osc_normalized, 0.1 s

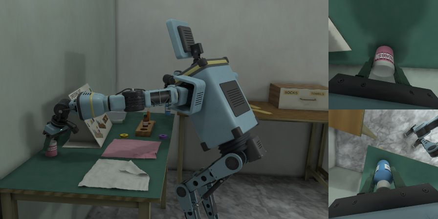R 471 -217 842, 0 0 -100, -86 50 0, 40. L 464 797 825, 38 11 -92, -26 97 0, 52. Base. Camera -697 1607 1316, 54 -81 -22, -83 -56 3

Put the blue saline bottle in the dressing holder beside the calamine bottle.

[0.000, 0.015, 0.069, 0.000, 0.000, 0.000, 0.41, -0.018, -0.013, 0.056, 0.000, 0.000, 0.000, 0.22, 0.000, 0.000, 0.000]
